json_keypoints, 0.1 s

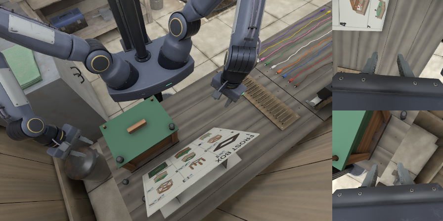R 349 -379 168, 13 24 -96, 70 -71 -8, 44. L 406 202 206, 0 -1 -100, -94 -35 1, 44. Base. Camera 646 -93 777, -46 11 -88, 39 92 -9
{"right": {"points": [333.0, -407.9, 283.0, 326.9, -356.5, 170.2, 371.3, -402.0, 165.0]}, "left": {"points": [406.6, 202.9, 326.4, 376.4, 191.0, 206.5, 436.1, 213.0, 206.2]}, "base": [0.0, 0.0, 0.000]}

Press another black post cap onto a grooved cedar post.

{"right": {"points": [382.4, -396.0, 271.4, 373.8, -342.0, 159.9, 425.0, -379.8, 155.9]}, "left": {"points": [409.0, 233.9, 321.3, 378.8, 222.3, 201.4, 438.6, 244.5, 201.2]}, "base": [-0.2, 0.0, 0.000]}
